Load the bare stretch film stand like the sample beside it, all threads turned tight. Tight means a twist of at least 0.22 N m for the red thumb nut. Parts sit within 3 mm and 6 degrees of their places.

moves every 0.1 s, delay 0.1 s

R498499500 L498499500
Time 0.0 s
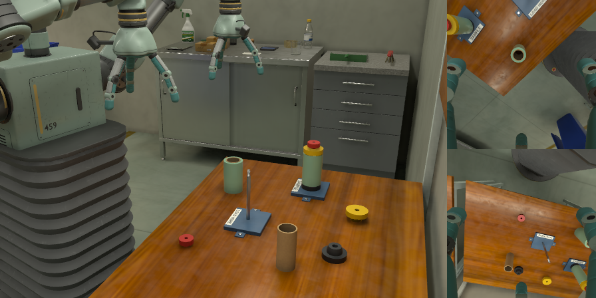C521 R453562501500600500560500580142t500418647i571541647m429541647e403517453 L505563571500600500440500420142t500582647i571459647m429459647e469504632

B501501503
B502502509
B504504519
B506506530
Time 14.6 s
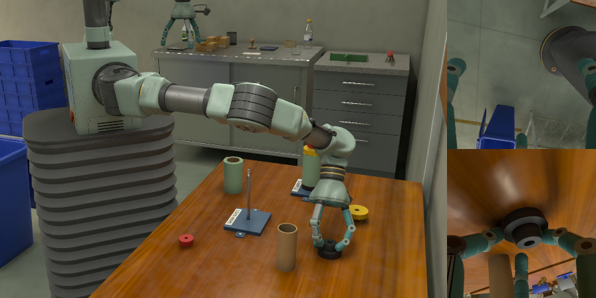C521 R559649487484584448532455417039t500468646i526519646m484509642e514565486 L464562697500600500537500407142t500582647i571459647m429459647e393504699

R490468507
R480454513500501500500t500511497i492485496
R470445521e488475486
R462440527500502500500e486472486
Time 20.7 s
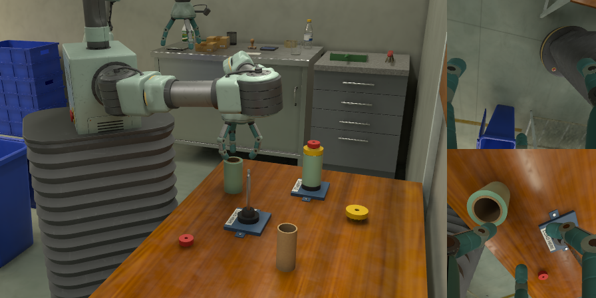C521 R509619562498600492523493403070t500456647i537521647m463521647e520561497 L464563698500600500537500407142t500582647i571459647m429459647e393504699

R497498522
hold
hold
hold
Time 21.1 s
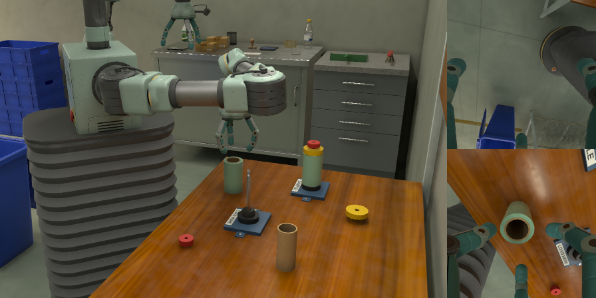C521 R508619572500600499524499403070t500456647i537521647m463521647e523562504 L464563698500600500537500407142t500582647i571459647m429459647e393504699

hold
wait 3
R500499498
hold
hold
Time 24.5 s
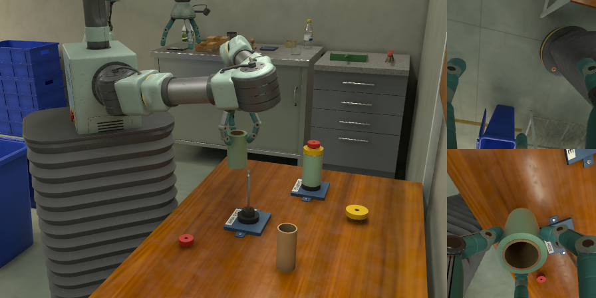C521 R510609562500600500529500404052t500466646i530517646m470517646e515555490 L464563698500600500537500407142t500582647i571459647m429459647e393504699

R511465428500492501500
R511472429500493501500
R510480436499495500500
R508486448499496500500
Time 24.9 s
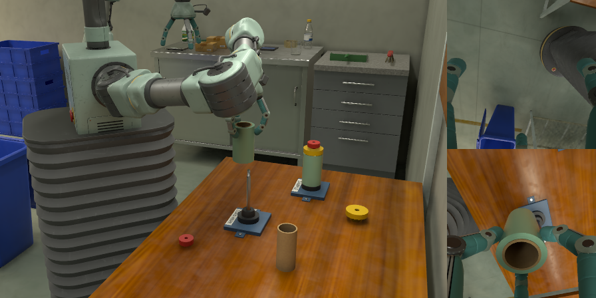C521 R513596540500600501537501407052t500466646i530517646m470517646e500552470 L464562697500600500537500407142t500582647i571459647m429459647e393504699

R505492464
hold
hold
R500498498
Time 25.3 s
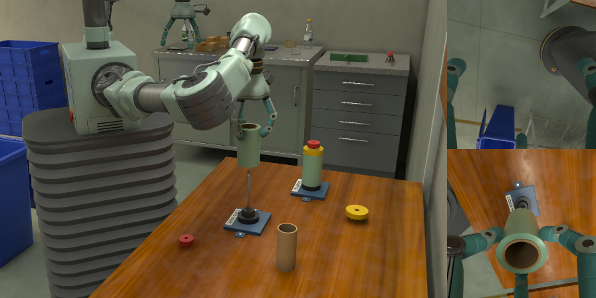C521 R516592523500600501541501409052t500466646i530517646m470517646e491554461 L464562697500600500537500407142t500582647i571459647m429459647e393504699

hold
R499498500
hold
hold
hold
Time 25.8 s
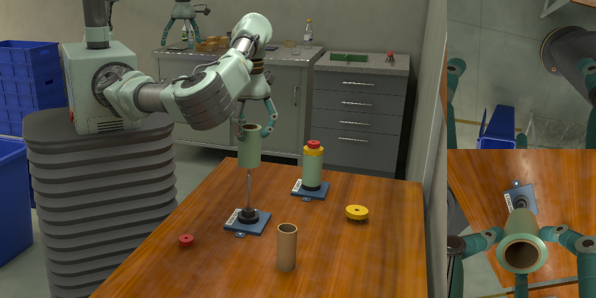C521 R516592523500600500541500409052t500466646i530517646m470517646e490554461 L464563697500600500537500407142t500582647i571459647m429459647e393504699

R498498501
hold
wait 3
R499508501
R499518501
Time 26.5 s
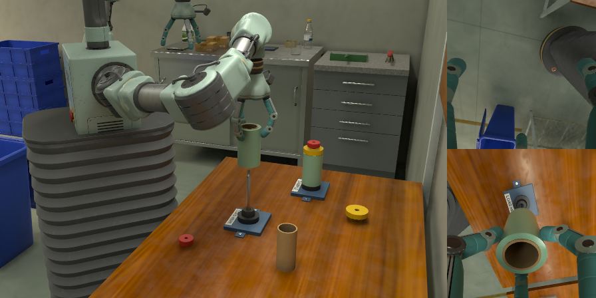C521 R516591523500600500541500409052t500466646i530517646m470517646e491554461 L464562697500600500537500407142t500582647i571459647m429459647e393504699

R498534501
R498544500
R498553500
R499555499
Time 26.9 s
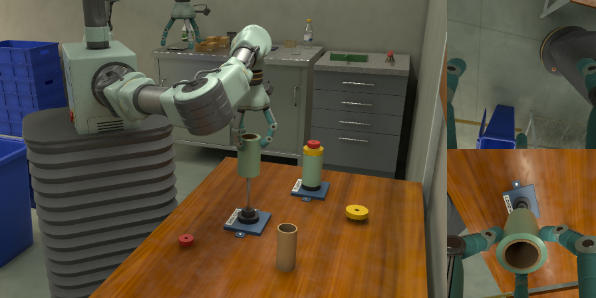C521 R516600523500600500541500409052t500466646i530517646m470517646e490558460 L464563697500600500537500407142t500582647i571459647m429459647e393504699

R498553499
R498548500
R498539500500500499500
R499530500
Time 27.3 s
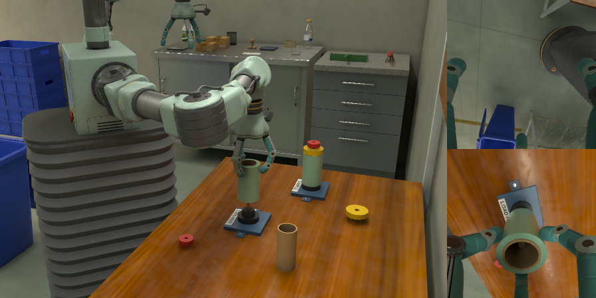C521 R516618523499600500541500409052t500466646i530517646m470517646e489564459 L464562697500600500537500407142t500582647i571459647m429459647e393504699

R499520500
R499514500i487490495
R498508500
R499504500t500508498i490493497m511493496
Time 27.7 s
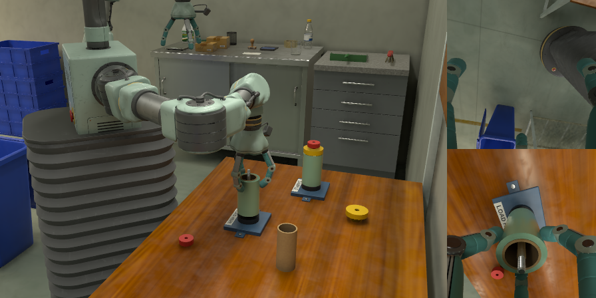C521 R516626523500600500541500409052t500466646i530517646m470517646e489566458 L464562697500600500537500407142t500582647i571459647m429459647e393504699

R499502500t500503499i496498499m504498499
Rt500499500i500501500m499500500
Rt500498500i501502500m498501500
Rt500497500i503502500m497502500
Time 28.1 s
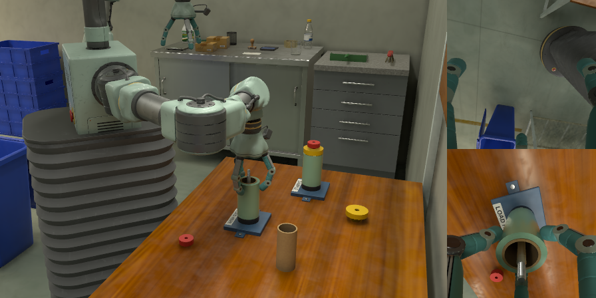C521 R516628523500600500541500409054t500465646i531517646m470517646e489567458 L464562697500600500537500407142t500582647i571459647m429459647e393504699

Rt500496500i504502500m497502500
Rt500494500i505503500m494503500
Rt500495500i504503500
hold
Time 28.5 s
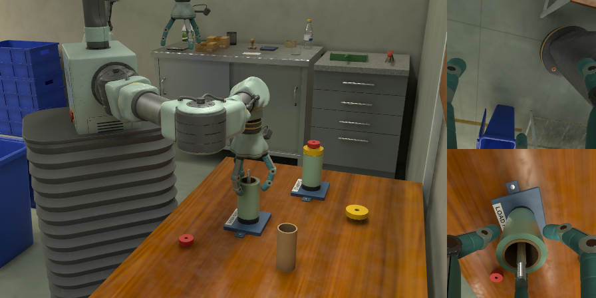C521 R516628523500600500541500409063t500460646i534520646m466520646e489567458 L464563697500600500537500407142t500582647i571459647m429459647e393504699

R499495500
R499485500
R500472500
R504460500
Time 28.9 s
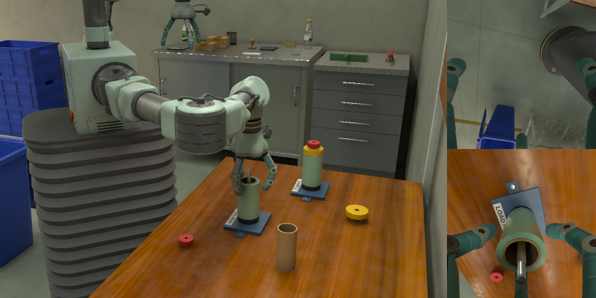C521 R516627523500600500541500409070t500457646i537522646m463521646e489566458 L464563697500600500537500407142t500582647i571459647m429459647e393504699

R513456500500498500500
R526463501500497500500
R542477502500495500500
R557495502500493500500e525488522
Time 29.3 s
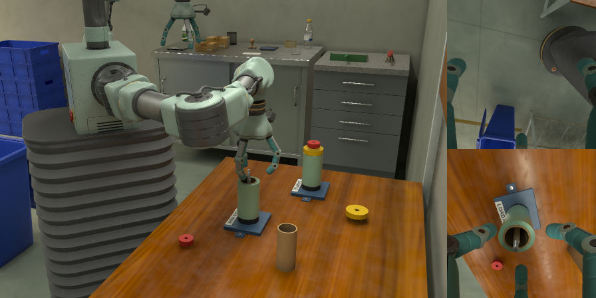C521 R518616523500600500542500409070t500457646i537522646m463521646e490563460 L464562697500600500537500407142t500582647i571459647m429459647e393504699

R568509502500491500500e530492527
R573519501500489500500
R574524501500488499500
R574528501500488499500
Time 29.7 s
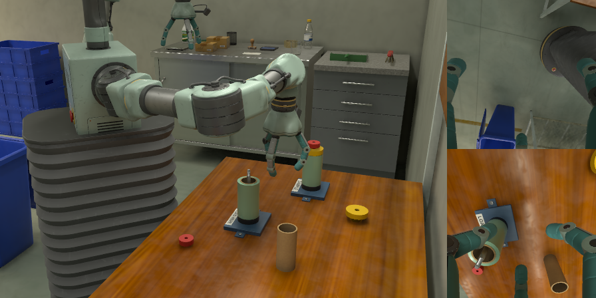C521 R539615524499600500550501414070t500457646i537522646m463521646e498560467 L464563697500600500537500407142t500582647i571459647m429459647e393504699

R574530502500488499500
R574532502500488499500
R572532502500489499500
R569532502500491498500
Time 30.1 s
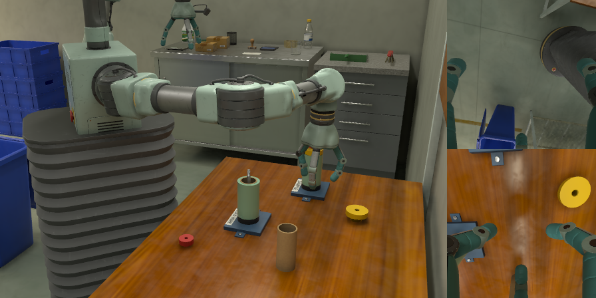C521 R560623525499600500560501420070t500457646i537522646m463521646e510562479 L464562697500600500537500407142t500582647i571459647m429459647e393504699

R561528502500493498500
R549523501500495498500
R534516501
R519509500
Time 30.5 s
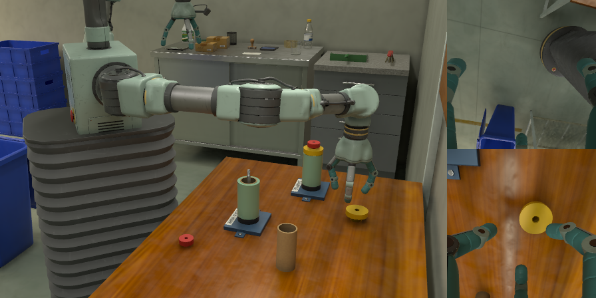C521 R584634525499600500568501427070t500457646i537522646m463521646e520566496 L464563697500600500537500407142t500582647i571459647m429459647e393504699

hold
hold
hold
hold
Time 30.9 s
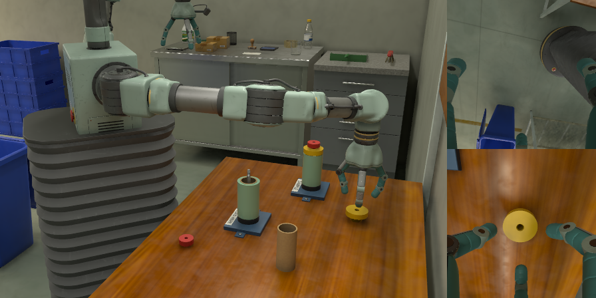C521 R589637525500600500569500427070t500457646i537522646m463521646e522568502 L464563697500600500537500407142t500582647i571459647m429459647e392504699

R499508502
R499516505
R498526505
R498529504
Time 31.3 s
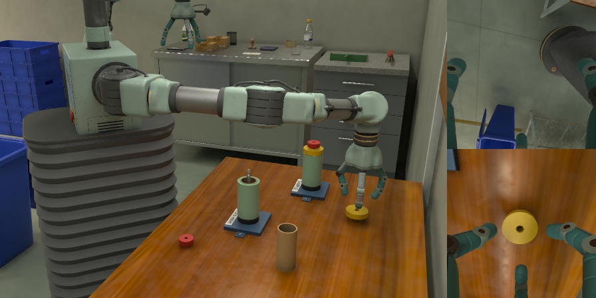C521 R589638526500600500569500427070t500457646i537522646m463521646e522570503 L464562697500600500537500407142t500582647i571459647m429459647e393504699

R498526502
R498519501t500504500i497498500m503499500
R499511500t500512500i490494500m510495500
hold
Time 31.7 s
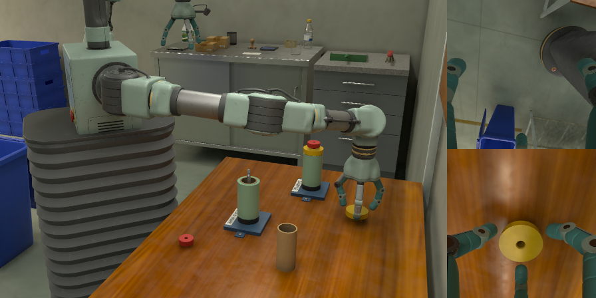C521 R589647527500600500569500427069t500458646i536522646m463521646e523575505 L464563697500600500537500407142t500582647i571459647m429459647e393504699

Rt500507500i491494500m510494500
Rt500502499i497498499m504498499
Rt500508497i490494496m510494496
Rt500513496i484491494m516491494
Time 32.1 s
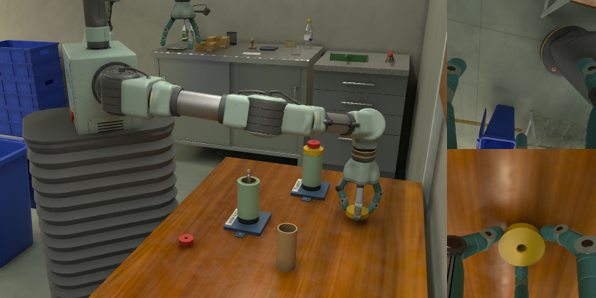C521 R589649527500600500569500427054t500465647i530517647m469518647e523575505 L464562698500600500537500407142t500582647i571459647m429459647e393504699

hold
Rt500512496m515491495
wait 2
R493490499500499500500
R485480499
R470466498500498500500
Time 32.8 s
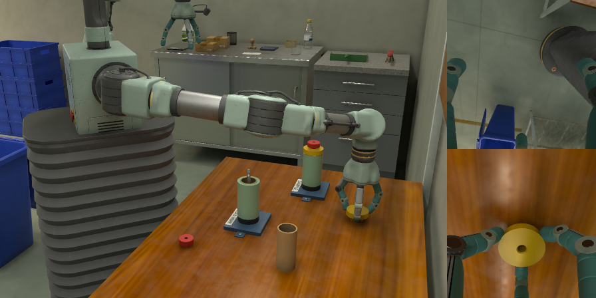C521 R589649527500600500569500427052t500467646i530517646m470517646e523575505 L464563698500600500537500407142t500582647i571459647m429459647e393504699

R455458498500496500500
R442453497500494501500
R434452497500492501500
R429454497500491501500
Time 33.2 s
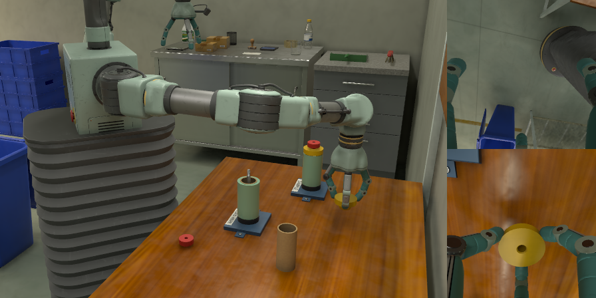C521 R578638526501600500572500430052t500467646i530517646m470517646e517568490 L464562697500600500537500407142t500582647i571459647m429459647e392504699

R427455497500490501500
R426457497500489501500
R426458497500488501500
R425459497500488501500
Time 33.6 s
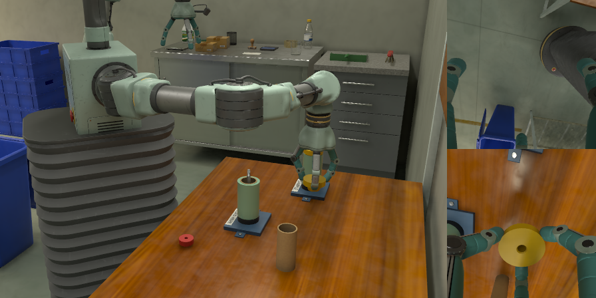C521 R556623525501600500578500438052t500467646i529517646m470517646e506561475 L464562697500600500537500407142t500582647i571459647m429459647e393504699

R425461496500489501500
R427464496500491501500
R432468497500492501500
R444477498
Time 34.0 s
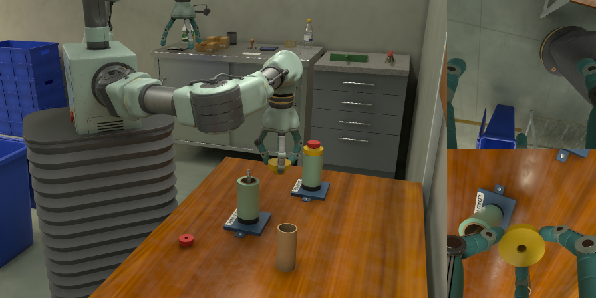C521 R532611524501600500585500448052t500467646i529517646m470517646e495559464 L464562697500600500537500407142t500582647i571459647m429459647e393504699

R457486498500496501500
R474493499
hold
R495498500
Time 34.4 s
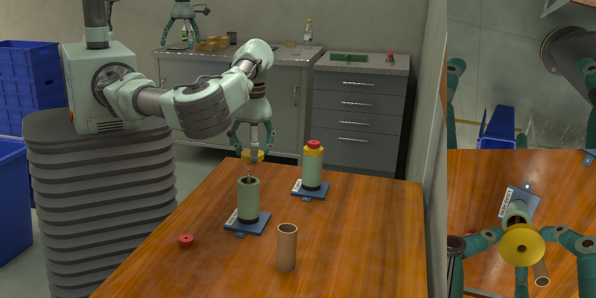C521 R518606524501600500588500452052t500467646i529517646m470517646e490559460 L464562697500600500537500407142t500582647i571459647m429459647e393504699

hold
hold
R498505500
R497512500
R497518500
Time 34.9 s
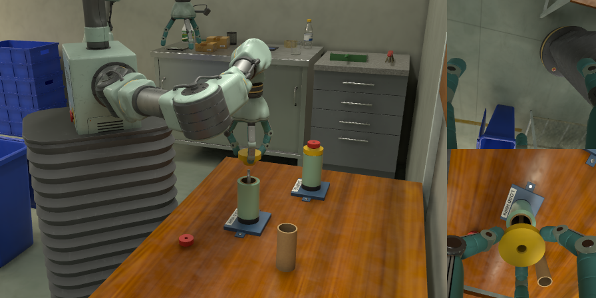C521 R516606524500600500588500453052t500467646i529517646m470517646e489559459 L464563697500600500537500407142t500582647i571459647m429459647e393504699

R498521500
R498526500
R499530500
R498527500
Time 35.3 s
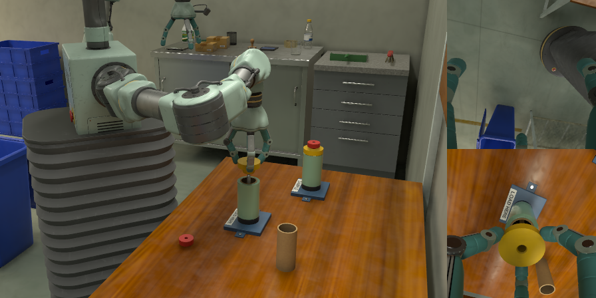C521 R516613524500600500588500453052t500467646i529517646m470517646e489561459 L464562697500600500537500407142t500582647i571459647m429459647e393504699

R499520500
R499511500
R499506500t500508497i489493496m511493496
Rt500503499i496498499m504498499
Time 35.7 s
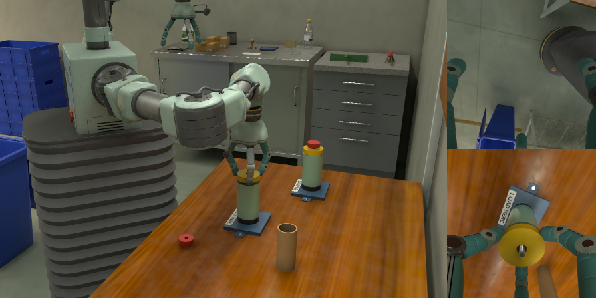C521 R516620524500600500588501453052t500467646i529517646m470517646e489564459 L464562697500600500537500407142t500582647i571459647m429459647e393504699

Rt500499500i501500500m499500500
R499500500t500498500i502501500m498501500
Rt500497500i503502500m498502500
Rt500496500i503502500m497502500
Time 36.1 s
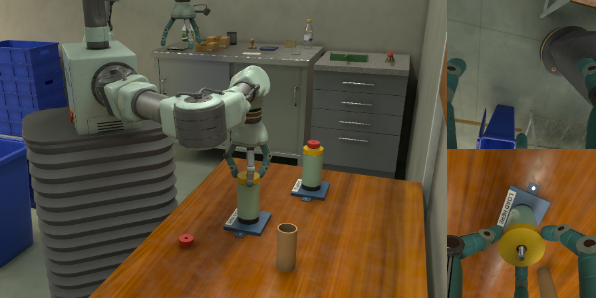C521 R516621524500600500588500453056t500465646i531518646m468518646e489564459 L464562697500600500537500407142t500582647i571459647m429459647e393504699

Rt500493500i505503500m495503500
hold
Ri503502500
R498493500
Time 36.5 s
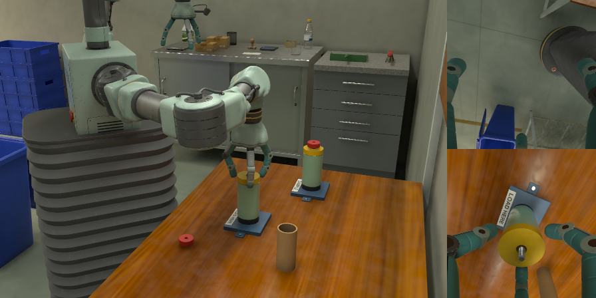C521 R516622524500600500588500453068t500458646i536521646m464521646e489564459 L464562697500600500537500407142t500582647i571459647m429459647e393504699

R498485500t500499501
R499472500
R499460500
R499455500t500508500i493496501m507496501
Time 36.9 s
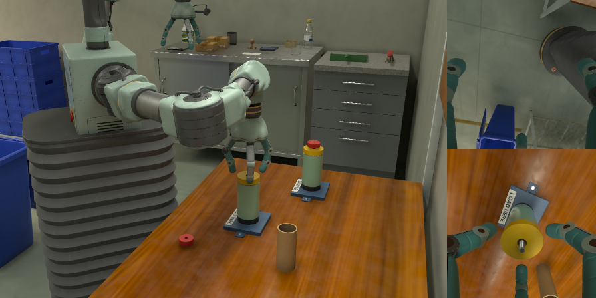C521 R516617524500600500588500453070t500456647i537522646m463521646e489563459 L464562697500600500537500407142t500582647i571459647m429459647e393504699

R499458500t500502499i498499500m502499500
R498469500t500507499i492495499m508495499
R498482500t500505500i496497500m504497500
Rt500504500m504498500
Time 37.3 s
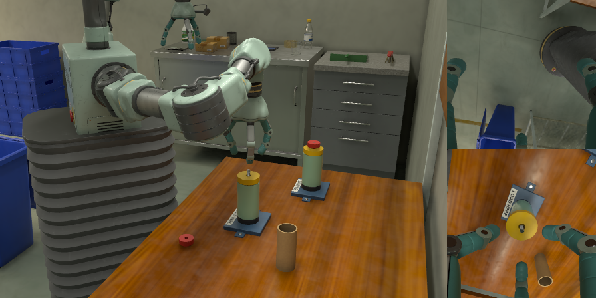C521 R516605524500600500588500453060t500461646i533519646m467519646e489560459 L464563697500600500537500407142t500582647i571459647m429459647e393504699

Rt500504501i498499501m502499501
Rt500505499i494496498m506497498
Rt500502500i499499500m501499500
B500500499
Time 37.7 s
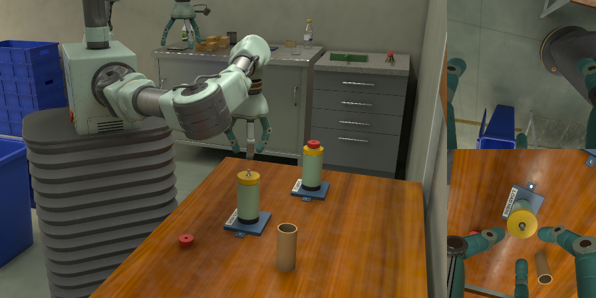C521 R516604524500600500588500453046t500468646i527515646m474515646e489559460 L464563697500600500537500407142t500582647i571459647m429459647e393504699

B498501490
B494504474
B489507455
B485509441
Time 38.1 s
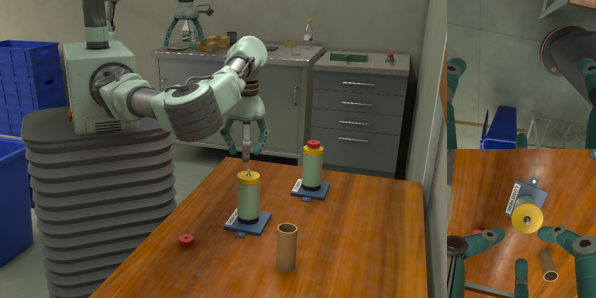C521 R512604519499600500586501449048t500468646i528516647m472516646e485559457 L468563695500600500532500405142t500582647i571459647m429459647e395504700

B484510433
B484510432
B485509438
B488508449
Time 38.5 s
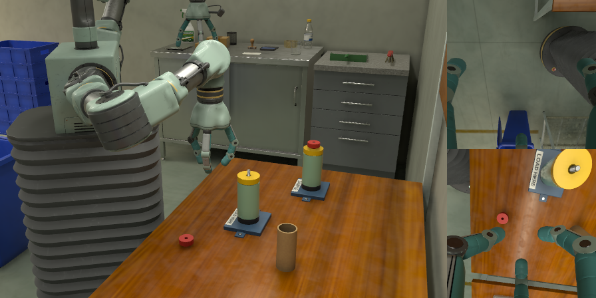C521 R490604502500600501575500434048t500468646i528516647m472516646e454559447 L479562683500600500514500401142t500582647i571459647m429459647e409504701

B492505466
B496502484
hold
hold
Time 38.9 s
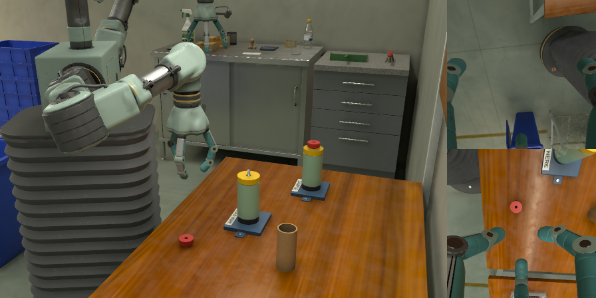C521 R480604496500600500569500428048t500468646i528516647m472516646e436559444 L485563678500600500506500400142t500582647i571459647m429459647e419504701

hold
hold
hold
hold
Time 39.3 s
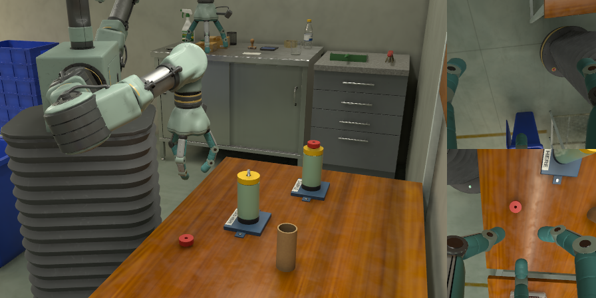C521 R481604496500600500569500428048t500468646i528516647m472516646e436559444 L485563678500600500506500400142t500582647i571459647m429459647e418504701

hold
hold
R498510501500492500500
R496524502500483500500
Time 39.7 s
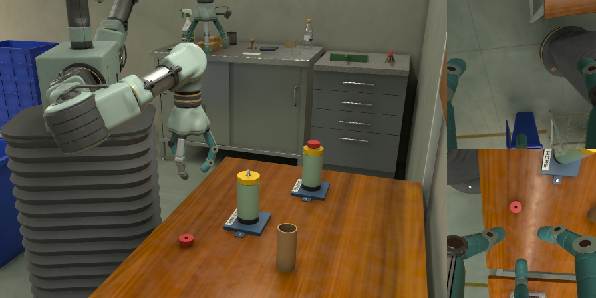C521 R481604496500600500569500428048t500468646i528516647m472516646e436559444 L485563678500600500506500400142t500582647i571459647m429459647e418504701

R494544504500469500500
R493560506500458500500
R492571507500450500500
R491573507500448499500
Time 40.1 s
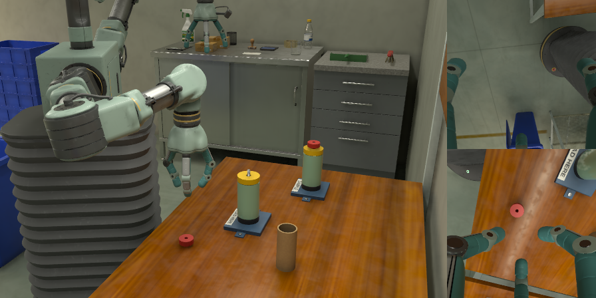C521 R479618497499600500589500455048t500468646i528516647m472516646e435562443 L485562678500600500506500400142t500582647i571459647m429459647e418504701

R492562506500455499500
R493547505501466499500
R495527503501479500500
R497513502
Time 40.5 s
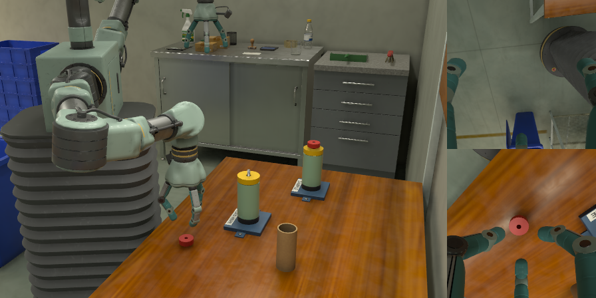C521 R478636499500600500600500497048t500468646i528516647m472516646e436568443 L485563678500600500506500400142t500582647i571459647m429459647e418504701

hold
hold
hold
hold
R498507498
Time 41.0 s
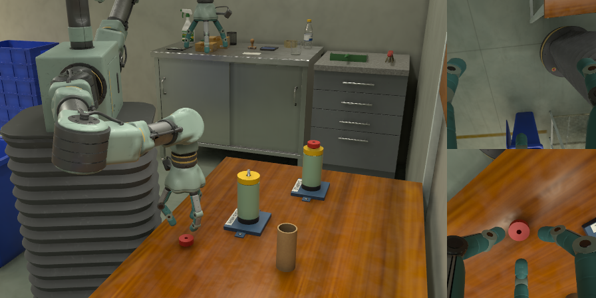C521 R477640500500600500600500506048t500468646i528516647m472516646e436569443 L485562678500600500506500400142t500582647i571459647m429459647e418504701

R498516497
R497525497
R498529498
R498525499499500499500
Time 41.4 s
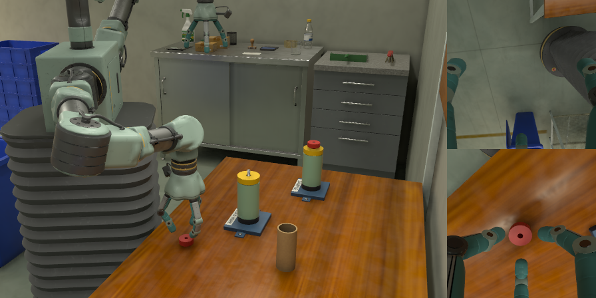C521 R477645499499600500600501506048t500468646i528516647m472516646e436570443 L485562678500600500506500400142t500582647i571459647m429459647e418504701

R498519499t500504500i496498500m503498500
R499511500t500512500i489494500m510494500
Rt500512500m510494500
Rm507496500
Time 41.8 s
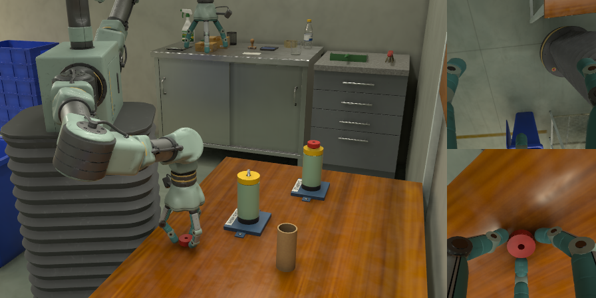C521 R477651498500600500600500506034t500476647i522513647m478513647e437572444 L485563678500600500506500400142t500582647i571459647m429459647e418504701

R499500500t500503498i495497497m505498497
Rt500507496i489494494m511494494
Rt500512494i484491491m516491491
hold
Rt500511495
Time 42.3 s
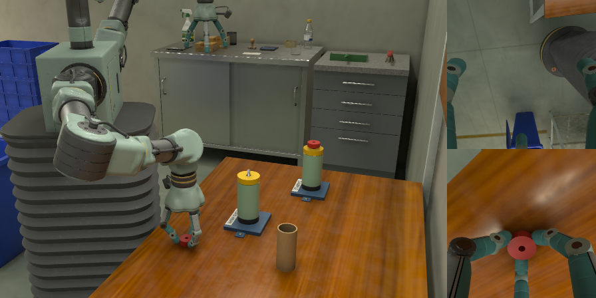C521 R477652498500600500600500506029t500478646i520511646m480511646e438572444 L485563678500600500506500400142t500582647i571459647m429459647e418504701

Rm515492493
hold
R500493501
R500483501
R505468504
R511452508e508483503 Le503500499
R520440513500499500500e519478507
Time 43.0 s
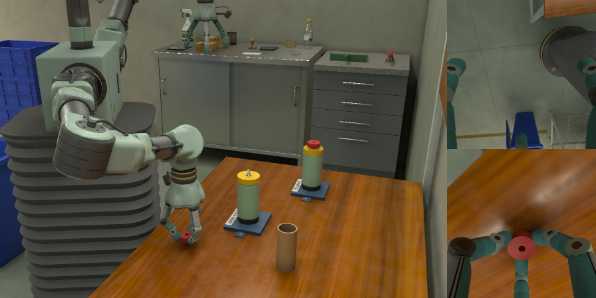C521 R477648499500600500600500506029t500478646i520511646m480512646e437571443 L485563678500600500506500400142t500582647i571459647m429459647e418504701

R529434519e531474513
R537434523500498500500e540470520
R543437528500497500500
R547441530
